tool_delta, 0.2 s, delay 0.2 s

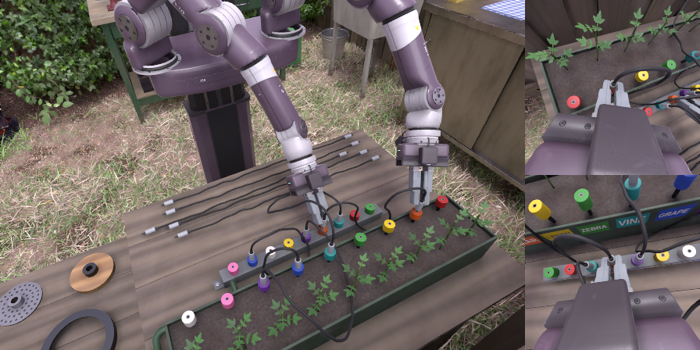R 103 628 474, 29 73 -62, -91 0 -42, 11. L 316 559 463, -8 73 -68, -99 -1 10, 11. Base. Camera 706, -5 70 71, 100 6 0

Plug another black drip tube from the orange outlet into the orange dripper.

R489500510500499500489 L490501511500500500489 B500500500
